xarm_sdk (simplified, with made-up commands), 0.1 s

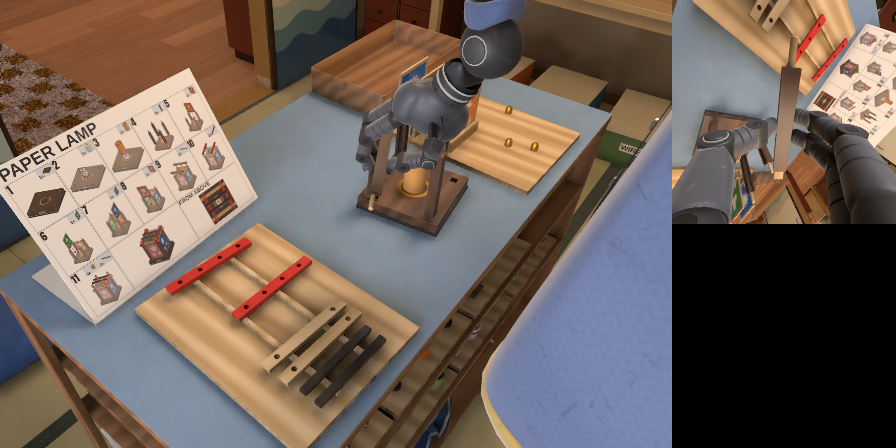R 583 -91 259, 49 19 -85, 55 69 47, 13, tips 0 -18 175, 15 18 178, -15 17 178. Base. Camera 29 404 797, 60 -43 -68, -58 -81 0
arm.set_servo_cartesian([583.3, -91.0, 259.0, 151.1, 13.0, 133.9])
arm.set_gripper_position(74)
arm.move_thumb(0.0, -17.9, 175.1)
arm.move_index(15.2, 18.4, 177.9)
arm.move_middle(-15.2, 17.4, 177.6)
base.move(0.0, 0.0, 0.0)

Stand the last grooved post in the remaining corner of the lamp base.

arm.set_servo_cartesian([590.4, -120.3, 265.2, 145.2, 9.6, 125.6])
arm.set_gripper_position(0)
arm.move_thumb(0.0, 8.5, 161.7)
arm.move_index(15.2, -6.8, 166.4)
arm.move_middle(-15.2, -7.1, 166.2)
